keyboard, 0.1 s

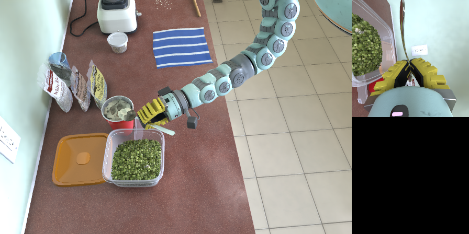R -96 637 422, -88 10 -47, -9 -100 -4, 0. Camera 802, -1 83 56, 100 2 0

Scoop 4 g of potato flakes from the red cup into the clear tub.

> d8 s11 q2 l1
